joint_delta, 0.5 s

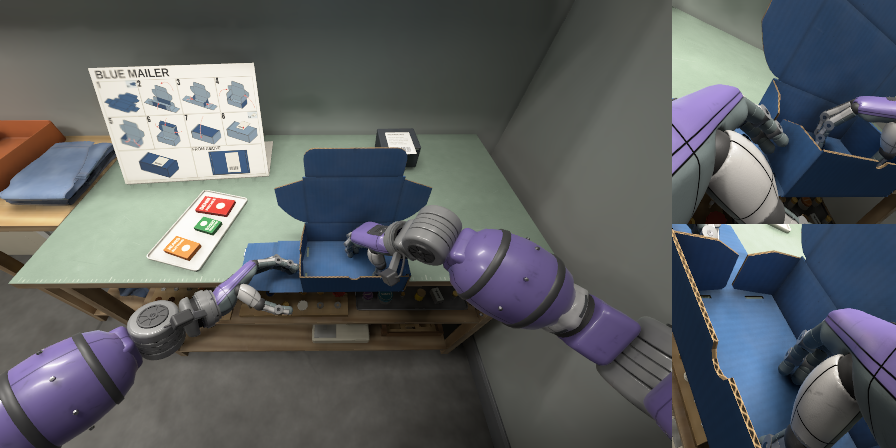R joints 58 38 -55 111 38 -61 17, 467 -62 17, 1 0 -100, 76 65 1, 59, tips 15 10 124, 21 84 126, 4 84 125, -12 86 121. L joints 21 53 -35 108 133 -14 -26, 397 94 37, -1 -92 -40, -100 4 -8, 74, tips 15 -2 125, 21 -90 126, 4 -91 125, -13 -93 122. Torso joints 440. Base. Head 0 50. Camera 159 0 519, 64 0 -77, 0 -100 0

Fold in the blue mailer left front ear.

R498498496492500499498501t501500501i500500500m500501500r500500500 L689519312482447458628501t500500500i500497499m500500500r500500500 B500500500
